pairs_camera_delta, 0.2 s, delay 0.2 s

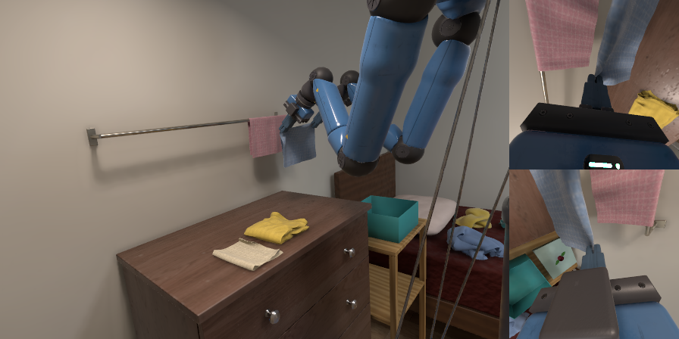R 251 -189 1196, -46 61 64, -54 -77 34, 2. L 109 -152 1058, -46 61 64, 55 77 -34, 2. Base. Camera 558, -10 -98 -18

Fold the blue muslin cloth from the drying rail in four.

R: position x=-4 y=+0 z=-4 rotation rx=+0.2 ry=+0.1 rz=-0.2 grip=-2 | L: position x=-4 y=+1 z=-4 rotation rx=+0.2 ry=+0.1 rz=-0.2 grip=-2 | base forward=+0 left=+0 turn_left=+0.0
